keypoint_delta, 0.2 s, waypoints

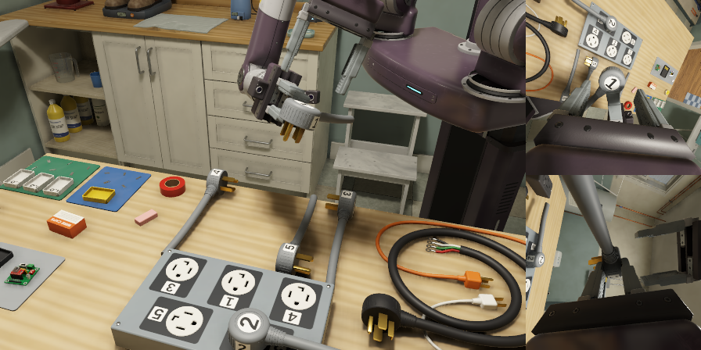R 48 287 635, 28 -15 -95, 37 -89 25, 30. L 76 226 622, -38 90 -24, -93 -36 9, 78. Camera 578, 0 54 84, 100 0 0

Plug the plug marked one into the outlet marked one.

R500500500512472508489526493 L498511499500500498500500498
